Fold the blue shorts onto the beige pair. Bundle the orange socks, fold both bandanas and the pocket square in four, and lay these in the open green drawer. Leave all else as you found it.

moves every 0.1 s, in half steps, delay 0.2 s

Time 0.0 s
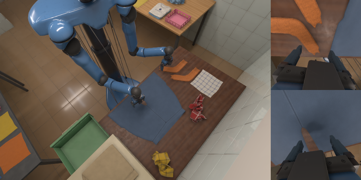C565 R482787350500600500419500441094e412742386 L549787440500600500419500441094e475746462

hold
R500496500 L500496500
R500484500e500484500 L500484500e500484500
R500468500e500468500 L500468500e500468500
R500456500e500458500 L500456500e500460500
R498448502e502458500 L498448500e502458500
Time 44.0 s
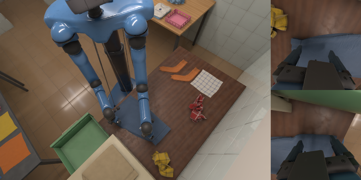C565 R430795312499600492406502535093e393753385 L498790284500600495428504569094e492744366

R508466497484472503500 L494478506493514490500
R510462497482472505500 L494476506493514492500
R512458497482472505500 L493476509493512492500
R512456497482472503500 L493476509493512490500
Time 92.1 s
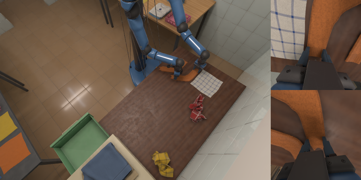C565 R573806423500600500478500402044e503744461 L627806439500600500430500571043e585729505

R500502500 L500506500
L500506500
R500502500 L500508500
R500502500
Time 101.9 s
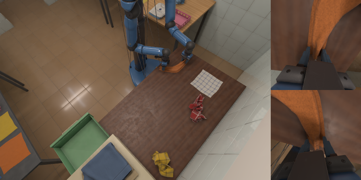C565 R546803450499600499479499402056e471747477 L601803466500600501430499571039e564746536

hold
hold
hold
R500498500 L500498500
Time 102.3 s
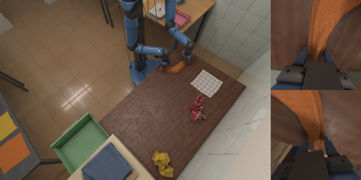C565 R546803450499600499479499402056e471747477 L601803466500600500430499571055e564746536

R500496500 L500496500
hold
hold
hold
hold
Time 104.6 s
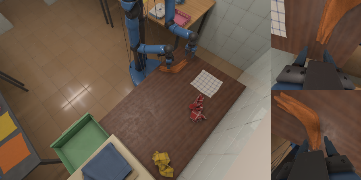C565 R558785443514599499490500400056e479748475 L610785469510599491425514565055e563747540

R500500500500500498500
hold
hold
R504500500500506502520 L504498502500494502500
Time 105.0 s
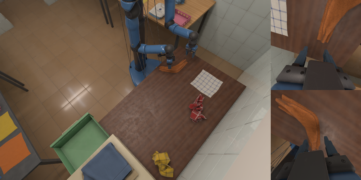C565 R559785443515599499491500400056e479748475 L611785469511599491425514565055e563747540

R510502499502514502500 L508498503498488502500
R518504499502524502500 L512496505498484502500
R522504498502530502500 L517496507498480504500
R522504498502532504500 L519494507496478504500
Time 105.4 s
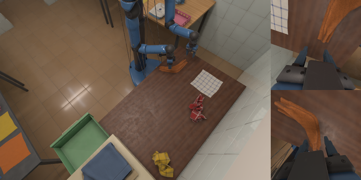C565 R561785443513599498480501402067e482748474 L612784470510599491420514558055e563747540

R520506499500532504500 L516494505496478504500
R520506499500532504500 L516494505498478504500
R520506499502530502500 L517494507498478504500
R518506499502530502500 L515496507498478504500
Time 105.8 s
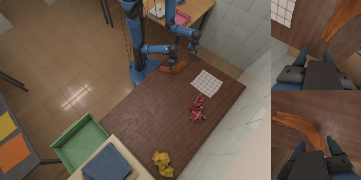C565 R565787442510599496457501410076e487747472 L616783471508599490411512544055e565746539

R516506499502532502500 L515496507498478504500
R514506501502532504500 L515494507496478504500
R514506501502532504500 L512494505496478502500
R514506501500532502500 L512496505498478502500
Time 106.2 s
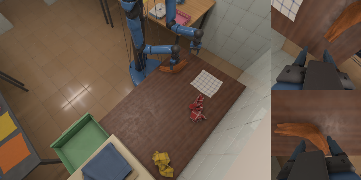C565 R569788442506600496437501423076e492747470 L619782473507599490404509528055e567746538

R510508501500532502500 L515496507498478504500
R510508501502530502500 L515494507496476504500
R512510503504530502500 L517494507496474504500
R514516505504530504500 L523492510494472506500
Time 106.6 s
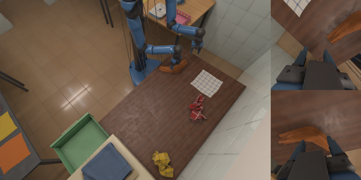C565 R572790442503600496420500440076e495746469 L623781474506599489401507511055e568746538

R514520505504530502500 L525490512494472506500
R514524505504530502500 L525490512494470504500
R510526505504528502500 L521492509494470504500
R506530504502524502500 L514494505494476504500
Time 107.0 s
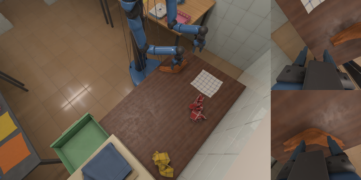C565 R575794443501600498408500460076e499746468 L628779477505599486401503488055e570745538

R502536502502518502500 L506496504496482504500
R500536502502510500500 L502498500498490502500
R498532500
R498518500 L498500500
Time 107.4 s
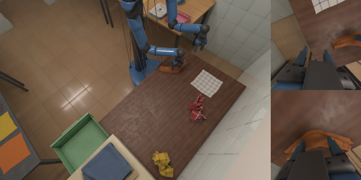C565 R576802444499600500404499474076e500745468 L630779477504599483403499474055e571745538

hold
hold
hold
R500500500
hold
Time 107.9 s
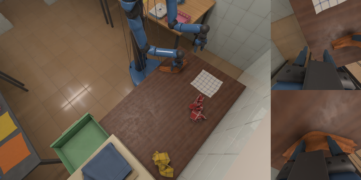C565 R576804444500600500404500474076e500745468 L630779477504599483403500474055e571745538

R500502500
R500504500
hold
R500502500
R500502500
R500502500
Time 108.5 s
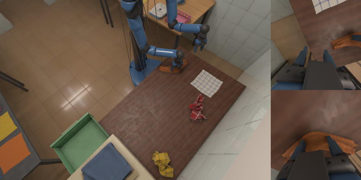C565 R576805444500600500404500474076e500745468 L630779477504599483403500474055e571745538

R500502500
R500504500
hold
hold
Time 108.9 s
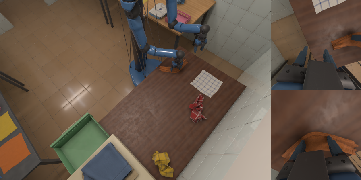C565 R576806444500600500404500474076e500745468 L630779477504599483403500474055e571745538

R500502500
R500504500
hold
R498502502500500500490
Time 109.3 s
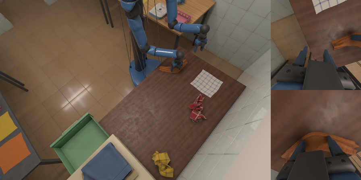C565 R576806444500600500404500474076e500745468 L630779477504599483403500474055e571745538

R498504500500500500490
R500504500500500500490
hold
hold
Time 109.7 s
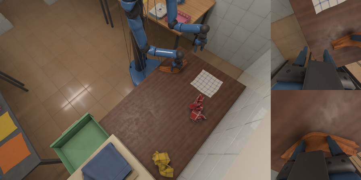C565 R576806444500600500404500474066e500745468 L630779477504599483403500474055e571745538

R498506500
R498506500500500500494
R498504500
hold
hold
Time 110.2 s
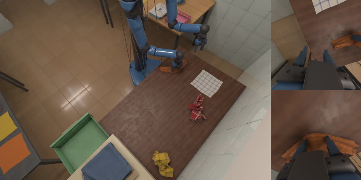C565 R576806444500600500404500474060e500745468 L629779477504599483403500474055e571745538

R498506500500500502490
R498506500500500500490
R498504500500500500503
hold
